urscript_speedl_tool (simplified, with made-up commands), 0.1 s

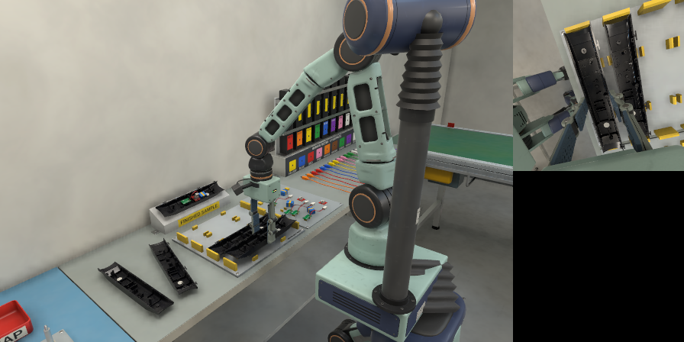R 1 593 985, 0 100 0, -74 0 67, 48. Base. Camera 1448, -1 37 93, 100 3 0

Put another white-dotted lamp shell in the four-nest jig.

speedl(in_tool([0.001, 0.001, 0.053, 0.00, 0.00, 0.00]), a=5)
rq_move(184)
set_base([0.000, 0.000, 0.00])
